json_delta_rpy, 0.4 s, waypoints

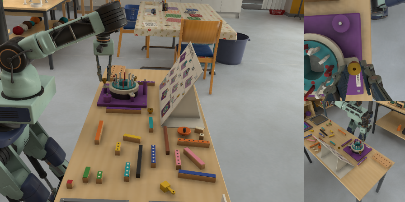R 280 362 108, 0 0 -100, -98 -21 0, 26. Base. Camera 497 -1003 686, 2 89 -46, 100 0 4

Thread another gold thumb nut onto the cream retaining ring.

{"arm": {"position": {"x": 1.3, "y": -0.8, "z": -1.8}, "rotation": {"roll": -0.1, "pitch": 0.0, "yaw": -0.1}, "grip": 0.13}, "base": {"forward": 0.0, "left": 0.1, "turn_left": 0.0}}
